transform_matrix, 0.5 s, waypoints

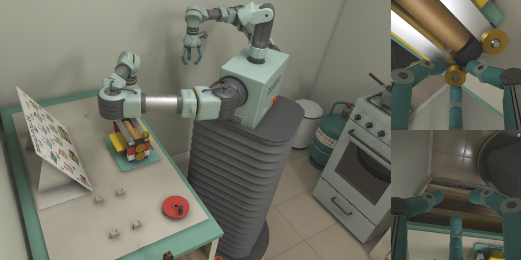R 435 -238 1042, -1 -1 -100, -66 75 -1, 40, tips 0 -28 147, 24 14 147, -24 14 146. L 457 212 972, 0 -1 -100, 73 68 -1, 34, tips 0 25 147, 21 -13 147, -22 -13 147. Base. Camera -308 1117 1847, 34 -70 -63, -86 -51 9
right matrix: -0.754 -0.657 -0.007 0.435 -0.657 0.754 -0.013 -0.238 0.014 -0.005 -1.000 1.042; gripper: 0.040; thumb: 0.000 -0.028 0.147; index: 0.024 0.014 0.147; middle: -0.024 0.014 0.146
left matrix: -0.685 0.729 -0.005 0.457 0.729 0.685 -0.006 0.212 -0.001 -0.007 -1.000 0.972; gripper: 0.034; thumb: 0.000 0.025 0.147; index: 0.021 -0.013 0.147; middle: -0.022 -0.013 0.147
base: 0.000 0.000 0.000

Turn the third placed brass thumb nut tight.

right matrix: -0.754 -0.657 -0.007 0.435 -0.657 0.754 -0.014 -0.238 0.015 -0.006 -1.000 1.042; gripper: 0.041; index: 0.024 0.014 0.146; middle: -0.024 0.015 0.146
left matrix: -0.947 -0.322 0.002 0.457 -0.322 0.947 -0.007 0.212 0.000 -0.007 -1.000 0.972; middle: -0.021 -0.013 0.147
